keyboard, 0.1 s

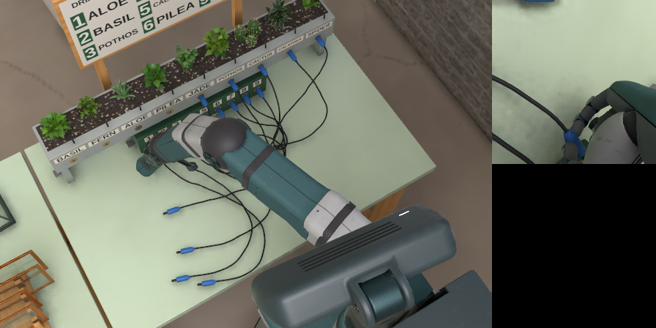R -248 1654 787, 13 72 68, -73 53 -43, 2, tips 18 34 106, 20 57 108, 7 45 62. Base. Camera 1684, -1 91 42, 100 1 0

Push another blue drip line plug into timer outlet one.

> w2 e2 j1 x2
